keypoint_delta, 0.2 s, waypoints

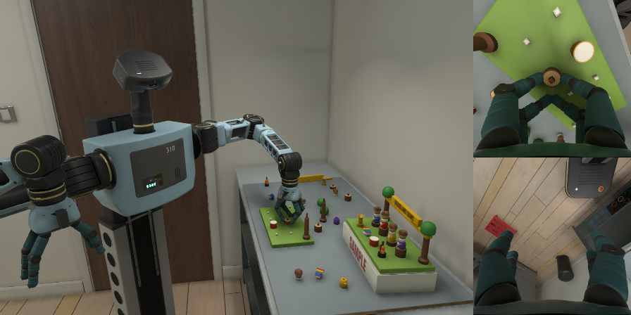R -366 382 565, 0 100 0, 65 0 76, 112, tips 19 -66 131, 19 66 131, -19 66 131, -19 -66 131. L 173 596 1099, 0 100 1, -83 0 55, 21, tips 18 18 130, 19 -19 131, -19 -6 126, -19 6 126. Base. Camera 652, -1 30 95, 100 5 0

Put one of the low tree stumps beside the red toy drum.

R500500501499499499499499499t500500500i500500500m500500500r500500500 L500501498511500493488500507t500485495i500524490m500508495r500491496 B500500500
